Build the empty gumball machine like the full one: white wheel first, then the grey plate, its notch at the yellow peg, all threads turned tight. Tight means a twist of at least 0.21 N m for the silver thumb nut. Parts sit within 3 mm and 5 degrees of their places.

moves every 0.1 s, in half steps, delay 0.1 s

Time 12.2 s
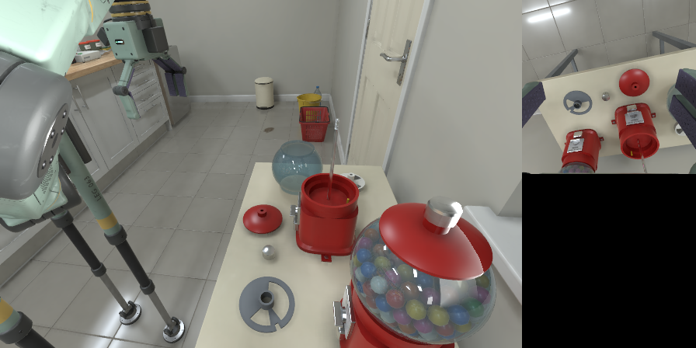C534 R445540372500600500537500593120e451512288

hold
R500494500
R500480500e500482500
R500464500e500464500
R500454500e500454500
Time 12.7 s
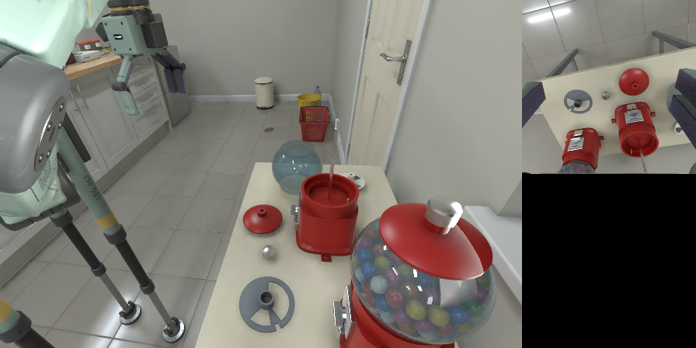C534 R445537372500600500537500593120e451511288

R500454500e500456500
R500460500e500458500
R500476500e501470498
hold
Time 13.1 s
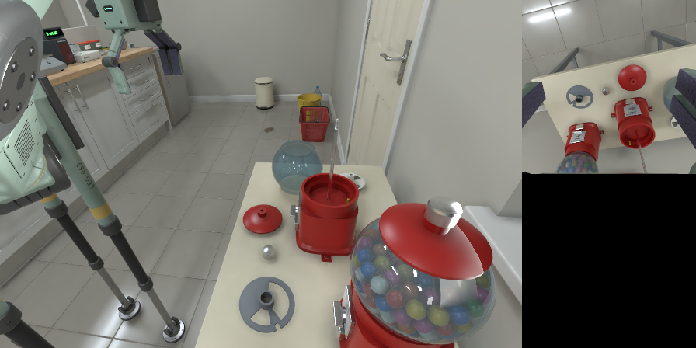C534 R445528372500600500537500593120e451502288

hold
R500500500
hold
hold
B499502500
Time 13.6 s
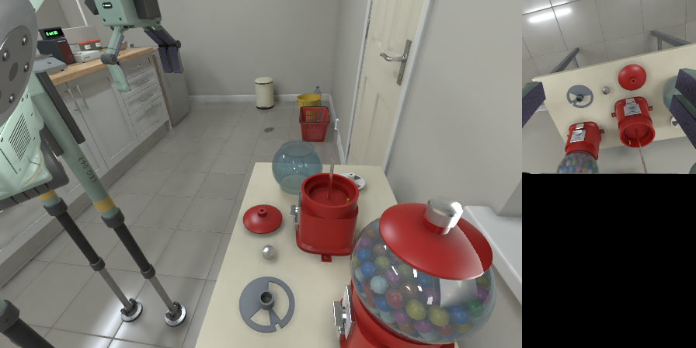C534 R445528372500600500537500593120e451500288

B497509500
B493518500
B489527500
B487533500
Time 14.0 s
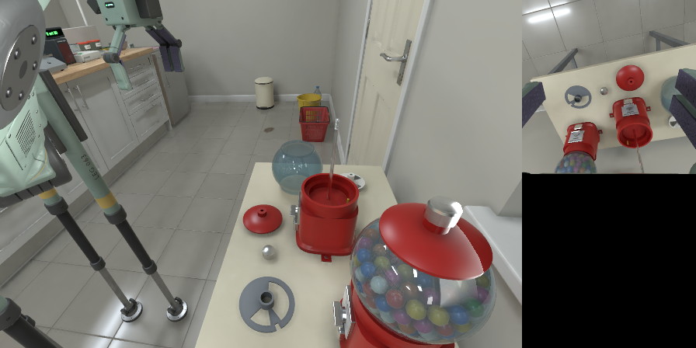C534 R445528375500600500537500593120e451500292

B486536499
B486535499
B487532500
B490526500
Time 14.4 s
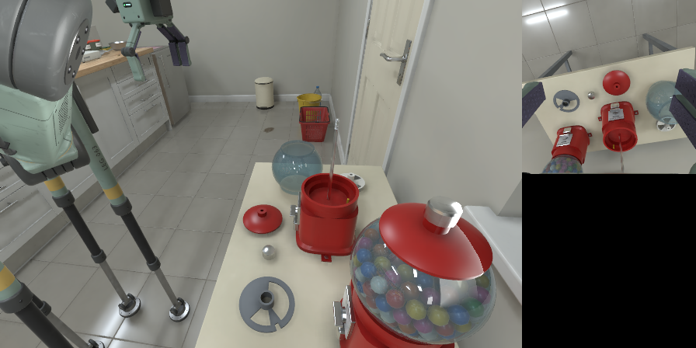C534 R445528390500600500537500593120e451500307

B493517500
B497507500
hold
hold
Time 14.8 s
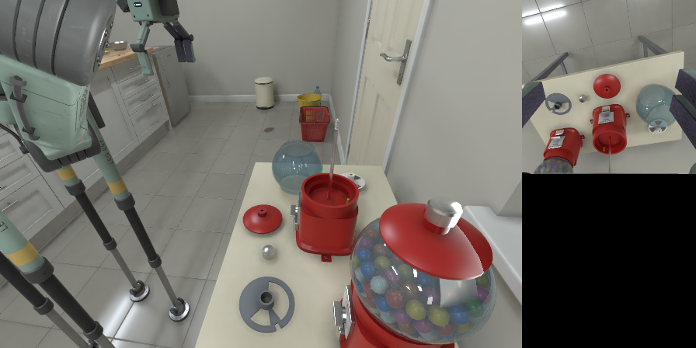C534 R445528399500600500537500593120e451500315

hold
hold
hold
R510506502500500500460
R524514506499502497460
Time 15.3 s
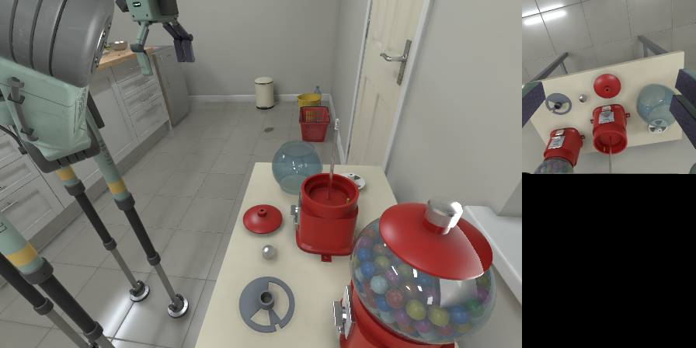C534 R445528399500600500537500593120e451500315

R546526510498504495460
R566538514497506492460
R584546518498506490460
R590550518496506490460
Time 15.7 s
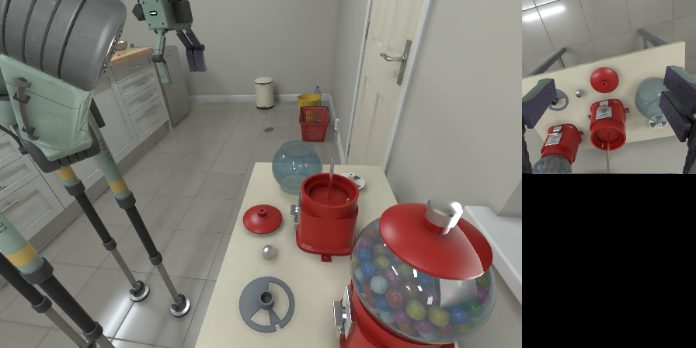C534 R454533401503600498539500592099e453501316

R594552518495506487460
R594550518494506484463e531520524
R598550515494508482500e540534528
R598550515492508482500e536530528
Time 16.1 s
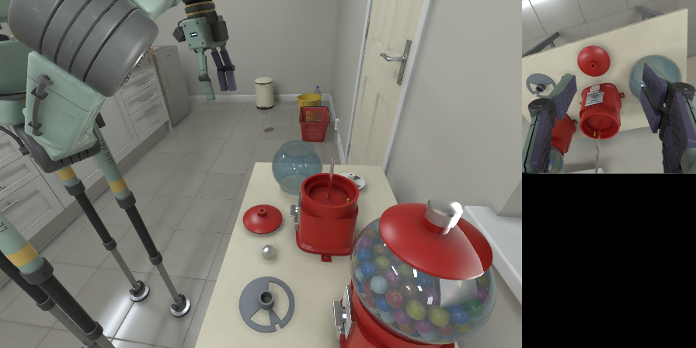C534 R473543404511599494543501590063e458504321

R598550515492506482500
R596546514491506481500
R596546514491506481500
R596550514491508481500
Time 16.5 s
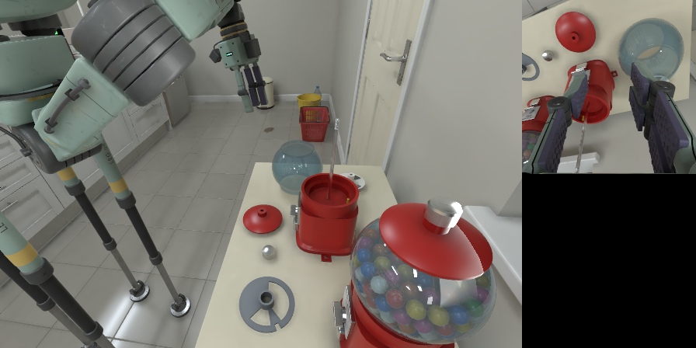C534 R493553407521597487548501588044e465509327

R596552514492510482500
R595552516494510482500
R594554518494512484500
R590556518493516486500
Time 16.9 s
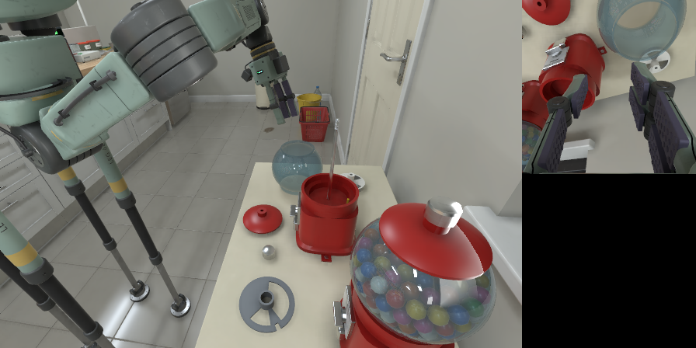C534 R513564410531593479554501584044e470512336

R587558519494518489500
R587560521495520491500
R585564520495522491500
R584566522497524492500
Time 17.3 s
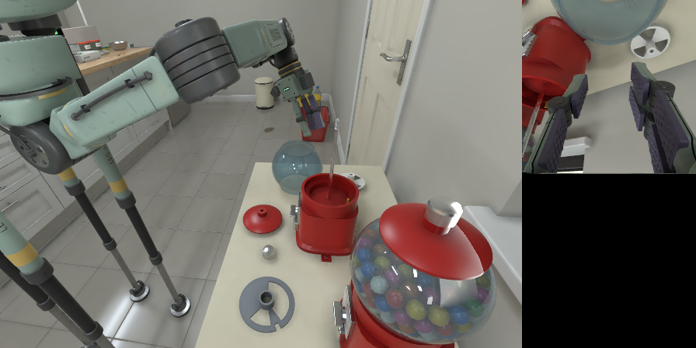C534 R531576414534589470564501577044e476518348

R581568523496524494500
R579570524498524495500
R572574524498524495500
R567576521498522495500
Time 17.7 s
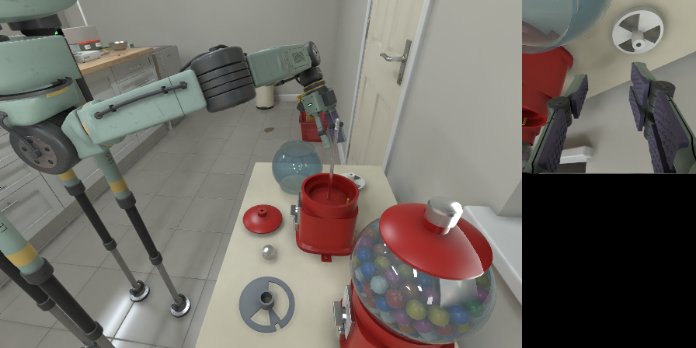C534 R548590418531587462577501564044e481529366

R551570517497518497500
R538562512499512497500
R521546507
R509532504501502498500
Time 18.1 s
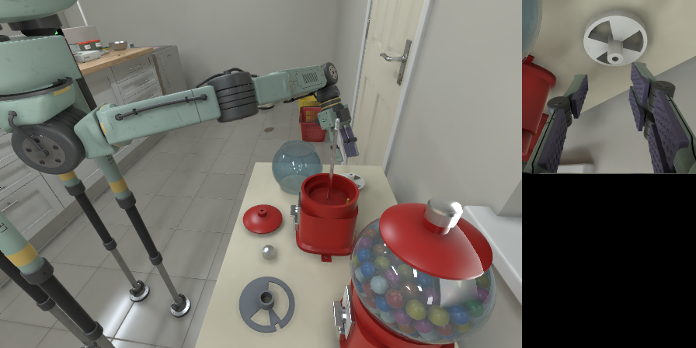C534 R560605421526586456585501553044e481543384

hold
R501506503501500498500
hold
R500500500
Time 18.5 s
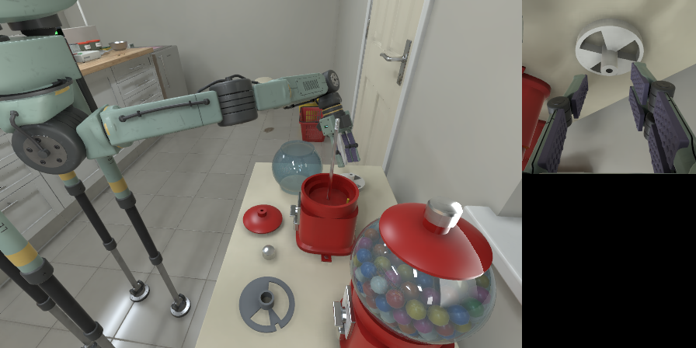C534 R561609422526586456586500552044e481545386

R500500500
R502508496
R506518492
R511530485
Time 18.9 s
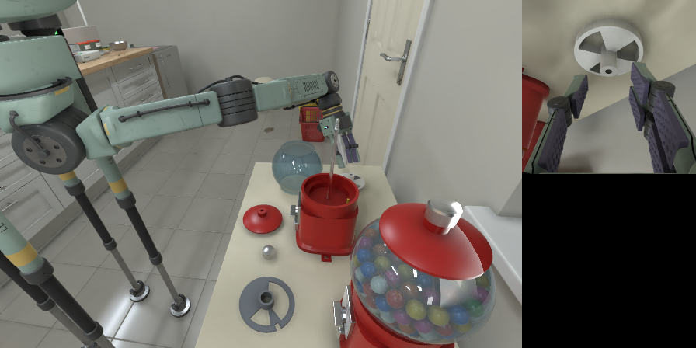C534 R561610421527586456585500552044e481546385

R512536481
R512536481
R511530483500500500467
R507520488
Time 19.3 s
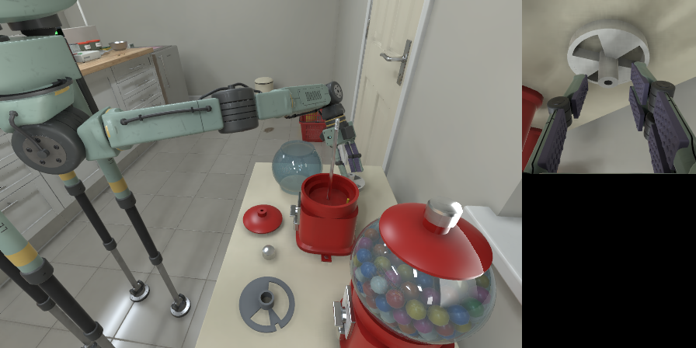C534 R564617418527586456586500552044e481549385

R505514493
hold
hold
hold
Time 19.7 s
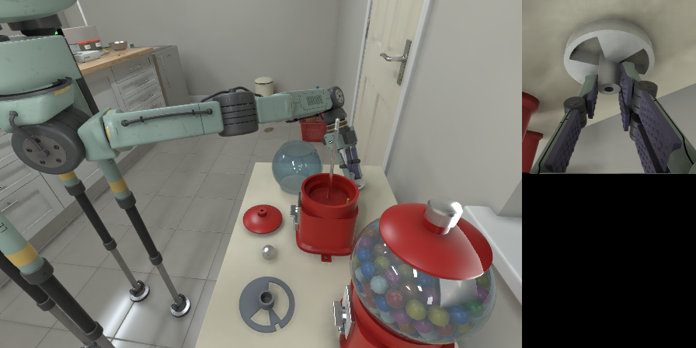C534 R565620416527586456586500552021e481551385

R500486500
R499468497
R497440492500498500500
R493416486500494500500
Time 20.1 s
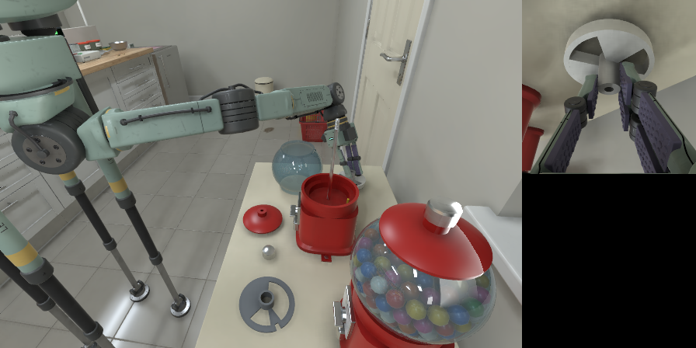C534 R564615416527586456585500552021e482550384

R486400477500492500500
R483394469500490500500
R480394464499488502500
R479392461499486502500
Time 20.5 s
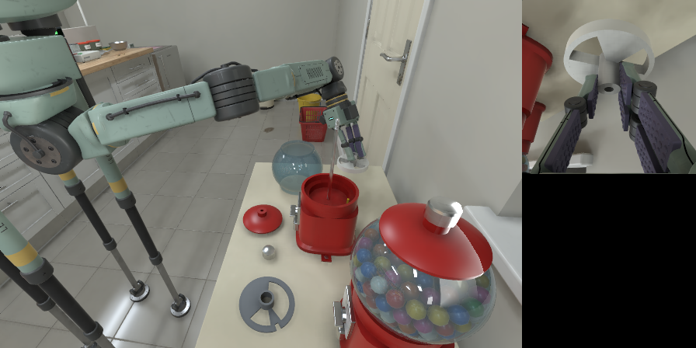C534 R562595411531585458582499558021e482536372

R476394458499486502500
R477394456500486500500
R475396455500484500500
R473398456499484502500
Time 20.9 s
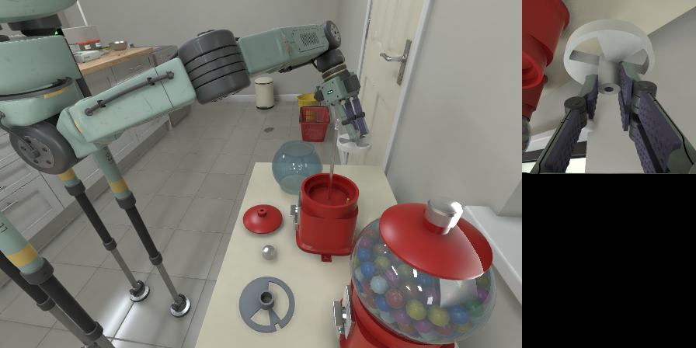C534 R557573402535585461575499566021e479522358

R471400455499484502500e473458439
R471398451499484502500e470464436
R468406448499482502500e471474434
R463408448499480502500e468478432
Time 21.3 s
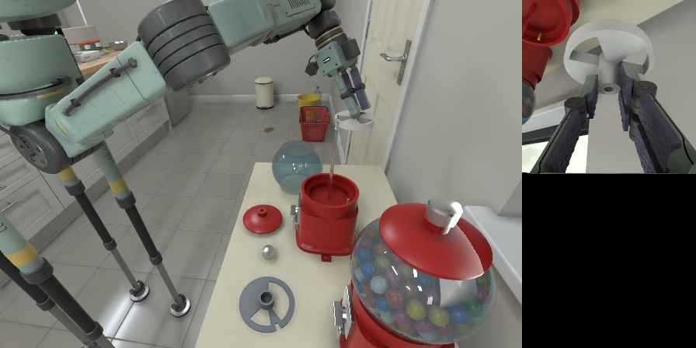C534 R551552393539585466566500575021e473511344

R456412440500480500500e459476427
R452420432500482500500
R451444425500488500500
R452466422499494502500
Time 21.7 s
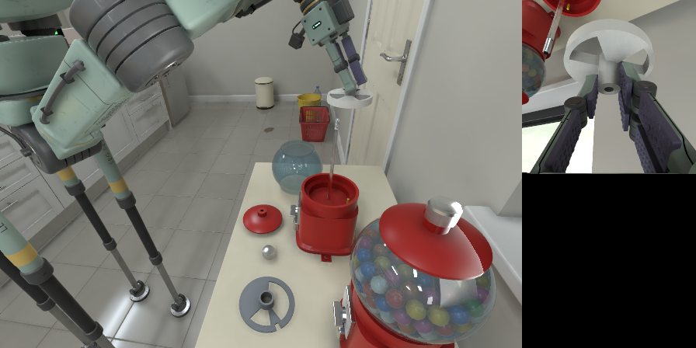C534 R541534380544585472555499583021e464506329

R460496429
R469516444
R483526467
R495524487
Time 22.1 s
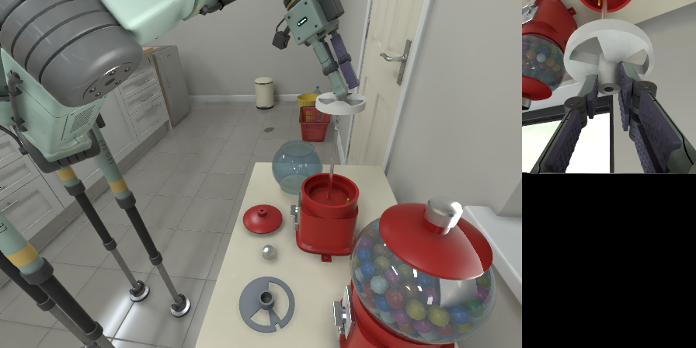C534 R533534366544585472554500584021e454505315

R501518498500502500500
R502510501
hold
hold
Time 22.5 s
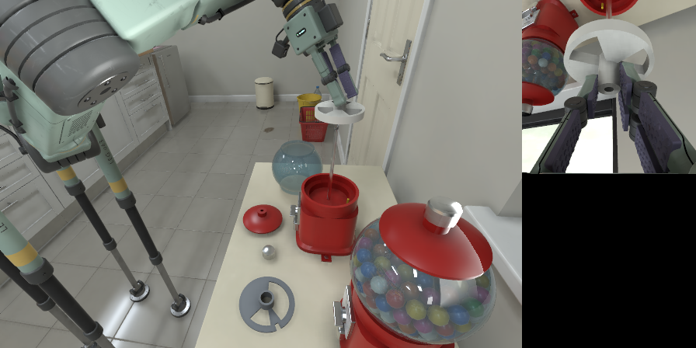C534 R533537366544585472555500584021e454506313

R500500500
hold
R500502500
R500504500
R500508500
R498512499
R498512499
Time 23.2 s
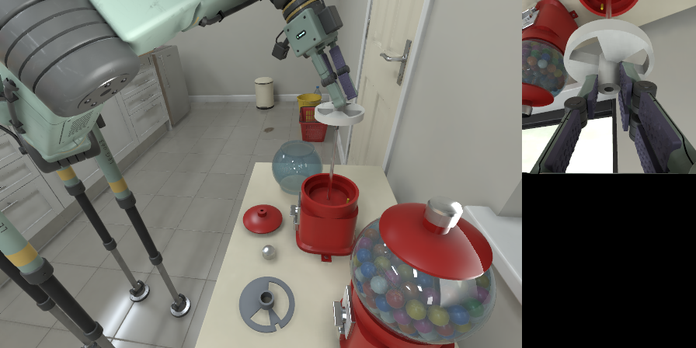C534 R533538366544585472555500584021e454507313

R500512500
R500510500
R500512500498500499500
R497512501497500497500
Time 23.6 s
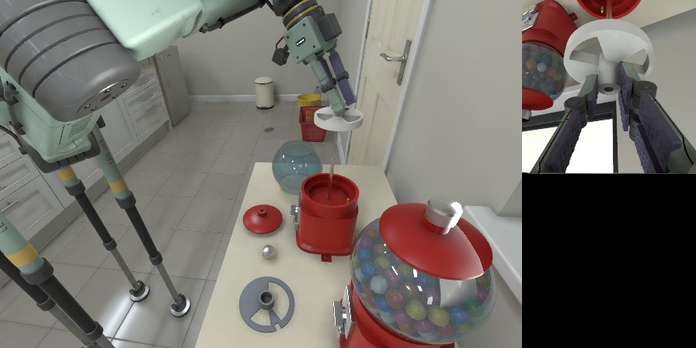C534 R533541366544585472555500584021e454507312

R497510503
R497510501498500495500
R499510502
R499512502
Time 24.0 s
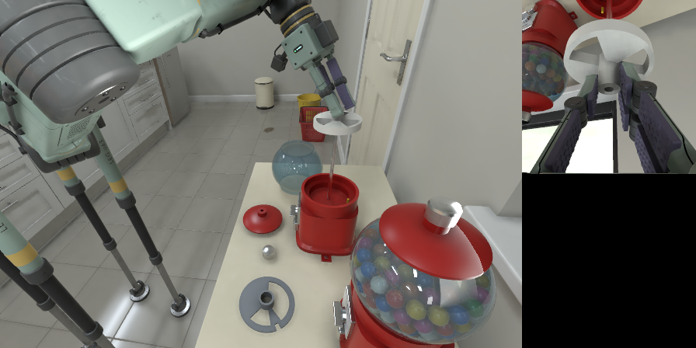C534 R533543366546584470555500584021e454508311

R500512500
R500512500
hold
hold
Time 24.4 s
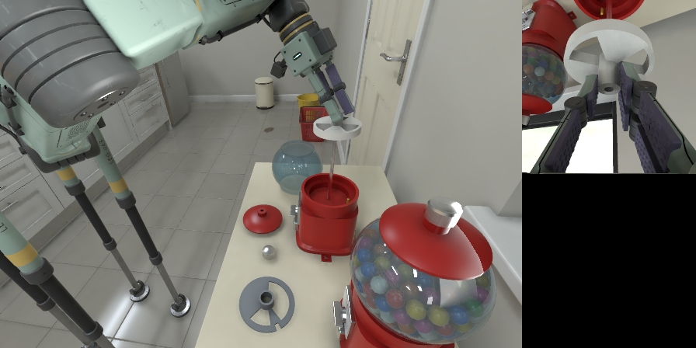C534 R533546366546583470555500584021e454509311

hold
R500506500501500503500
R500512500502500505500e508514497
R503528499502500505500
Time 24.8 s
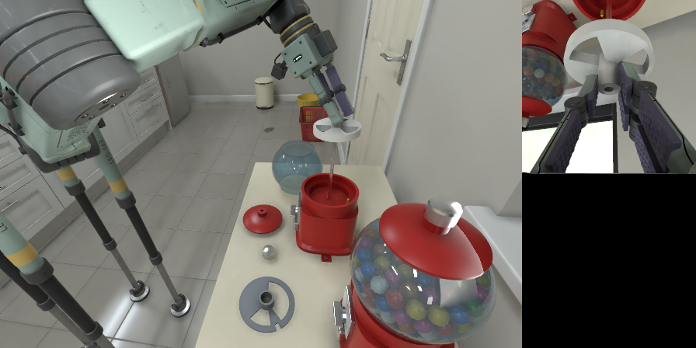C534 R533547366545584470555500584021e454509311

R503542499503500503500
R501560498
R500574500
R500582500
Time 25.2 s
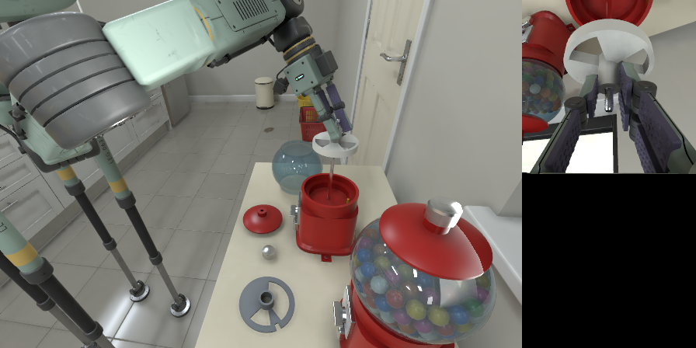C534 R533557366544585471555500584021e456514309

R500582500
R500582500
R500578500
R499568502e509536493
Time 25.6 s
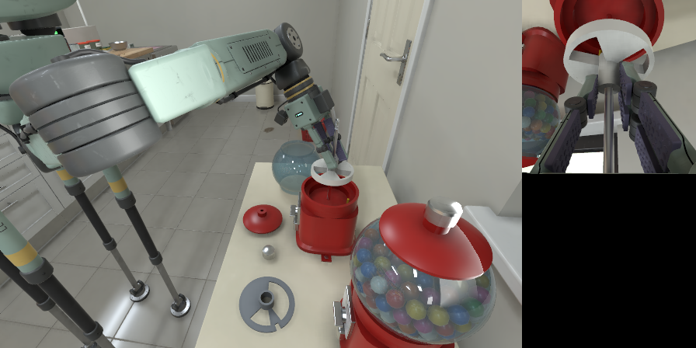C534 R533574366544585472555500584021e458520307

R499550502
R500534500
R500520500
R498512499
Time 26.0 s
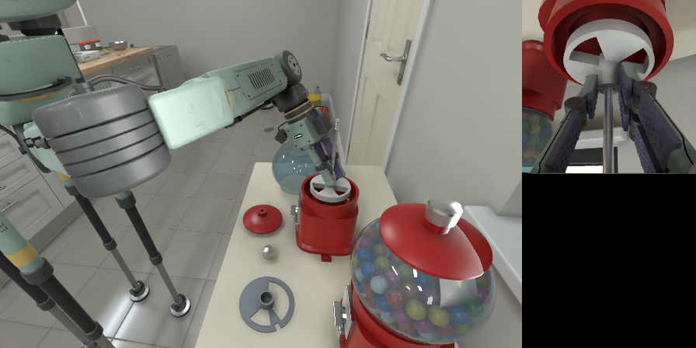C534 R533584366544585472555500584021e459526306

R500508500
hold
R500500500
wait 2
R500500500
hold
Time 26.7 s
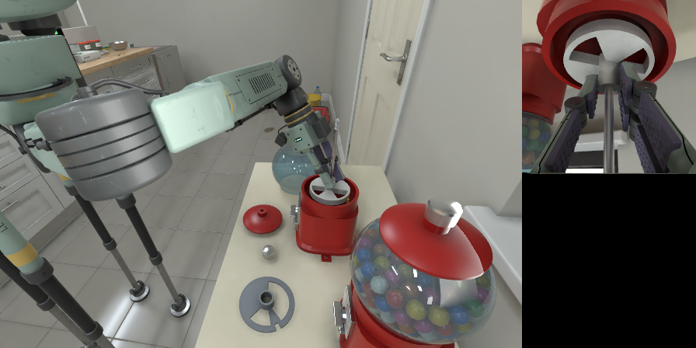C534 R533585366544585472555500584021e459527306

R500504500
R500508500
R500512500
R500512500
R500512500
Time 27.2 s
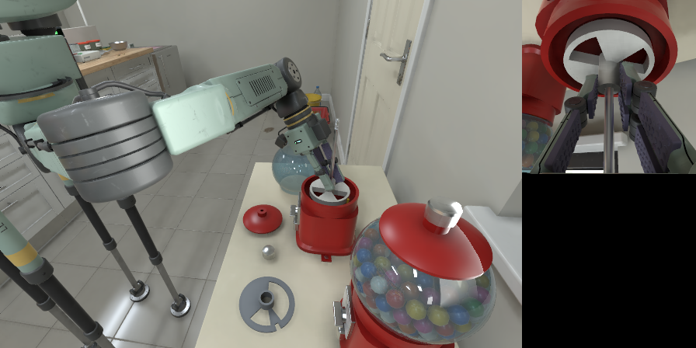C534 R533587366544585472555500584021e460528306

R499512502
R499512502
R500512500
R498512499
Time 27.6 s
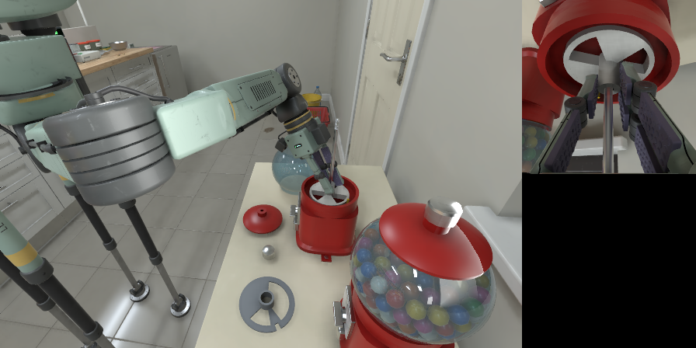C534 R533590366544585472555500584021e460529306

R498510499
R500506500
R500500500
hold
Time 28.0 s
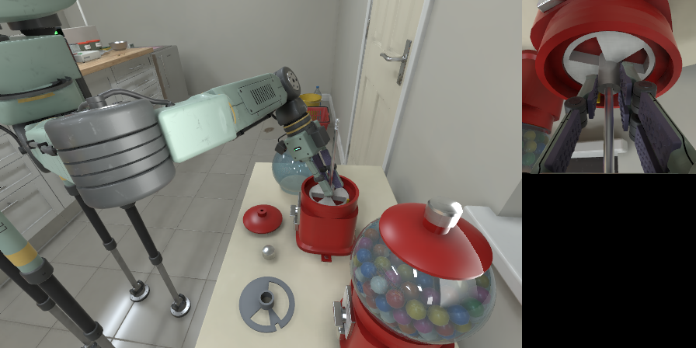C534 R533591366544585472555500584021e460530306

hold
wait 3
R501500498500500500517
hold
hold
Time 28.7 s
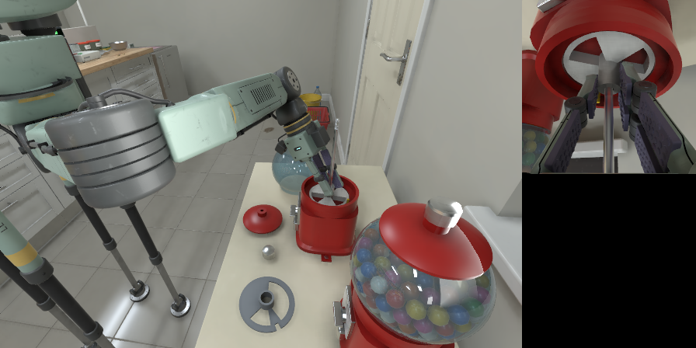C534 R533591366544585472555500584021e460530306

hold
hold
hold
hold
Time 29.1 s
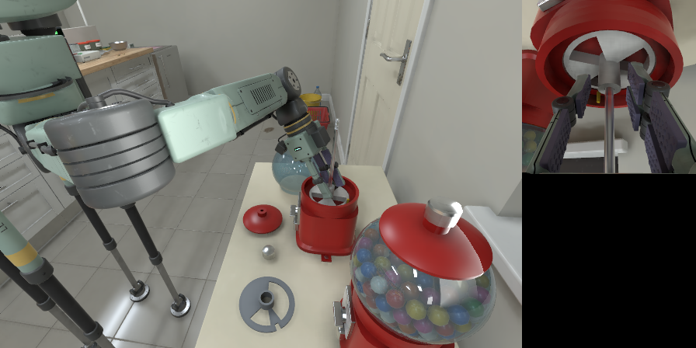C534 R533591366544585472555500584038e460530306

hold
R495488502
R489470506
R479444513
R472426521499500502516
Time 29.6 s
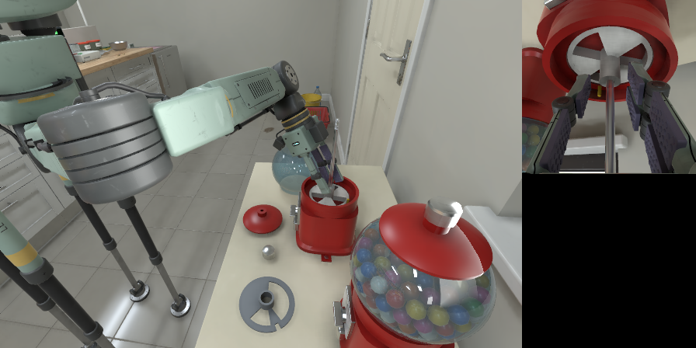C534 R532587367544585472555500584038e459528306

R461418525
R458428524
R454452507500502500500
R452480484500506500500
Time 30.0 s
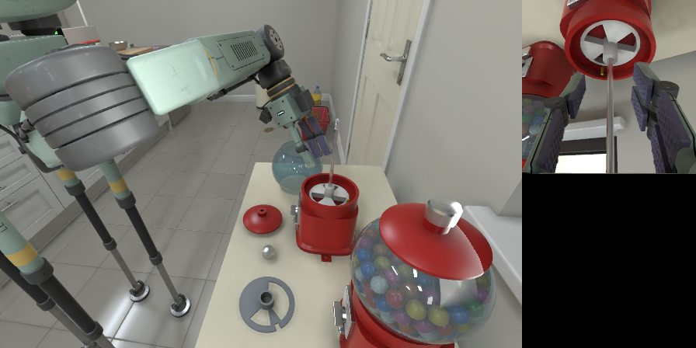C534 R524571371544585472555500584053e457519308

R451516456500510500500e467508460
R450542434500512500500
R450556423501514503500
R447560419501514503500
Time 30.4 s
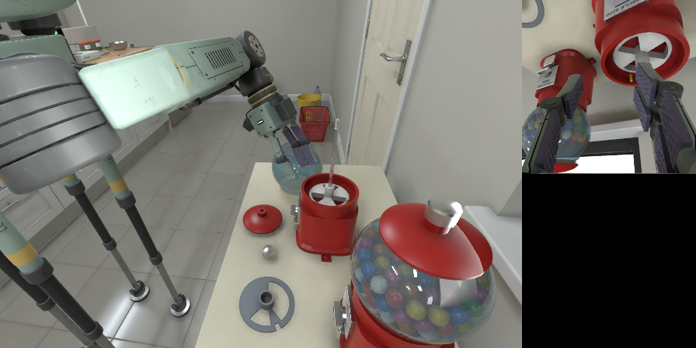C534 R513575361542585469560500580054e450519300

R448560418499514502500
R448562418500516500500
R448562418500516500500e433534453
R446562417499514502500
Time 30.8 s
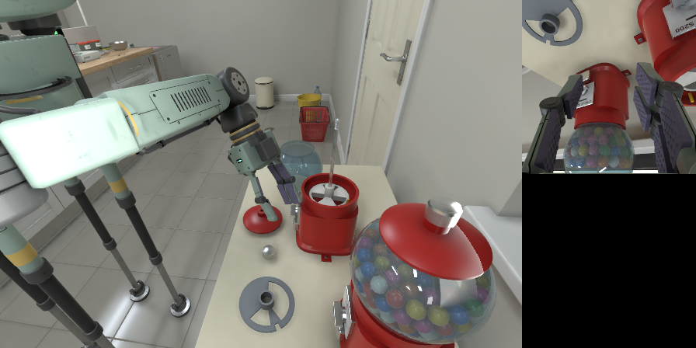C534 R502588344538585465568500573054e437524289

R450564418499514502500
R455566427500514500500
R462570441500510500500
R474564463500506500500
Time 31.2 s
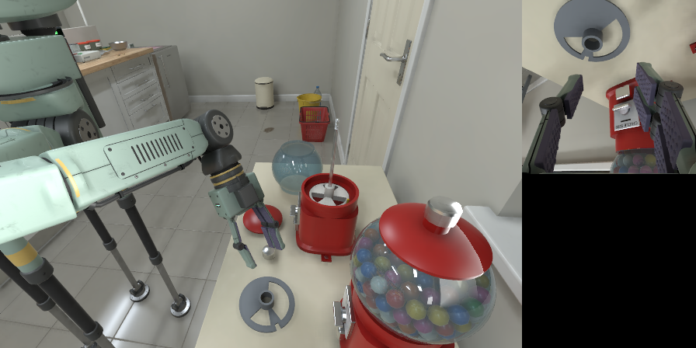C534 R492602328534586461575500566054e421531280

R486552481
R496534494
R500516500
hold
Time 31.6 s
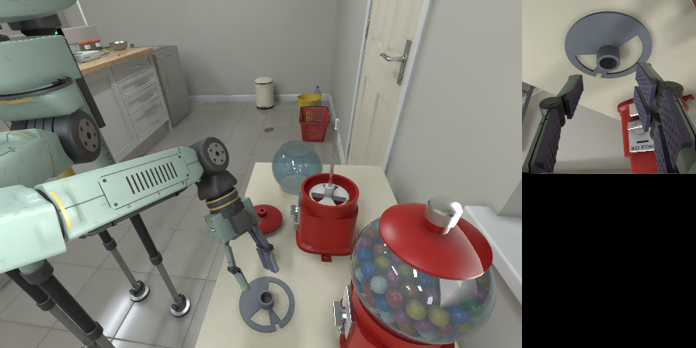C534 R489611324533586460576500565054e417536278

hold
hold
R502506494e498508499
R506516490e497516497
R512530486
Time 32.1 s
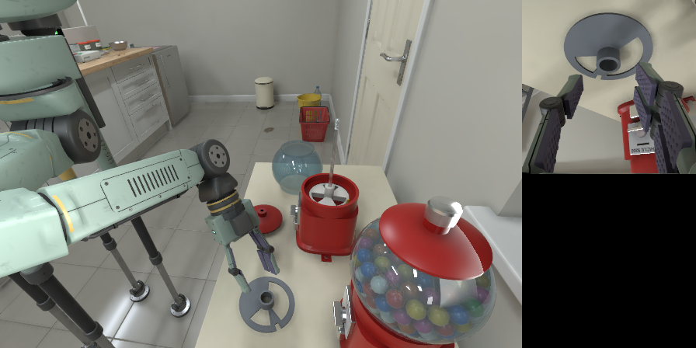C534 R490612324533586460576500564054e418537277

R516538483
R515538485
R511530485500500500467
R508520490
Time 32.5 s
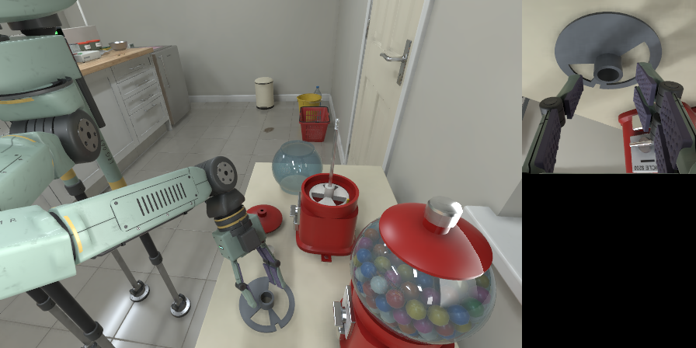C534 R493620320533586460576500564054e418541277

R505512493
hold
hold
hold
